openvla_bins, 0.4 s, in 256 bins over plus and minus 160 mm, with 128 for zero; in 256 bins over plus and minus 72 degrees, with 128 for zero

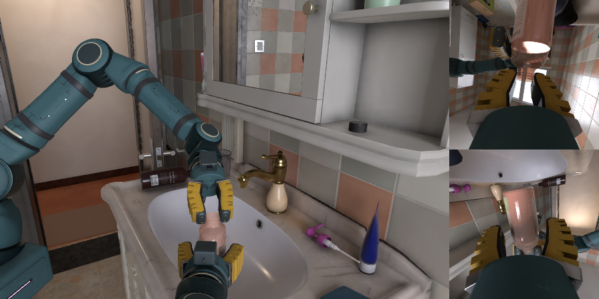R -25 186 550, 5 -15 99, -100 -2 5, 63. L -22 115 556, 14 68 -72, 99 -4 15, 23. Camera 481, 0 -95 -31

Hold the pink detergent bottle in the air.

129 125 146 128 129 128 181 128 128 128 128 128 128 19
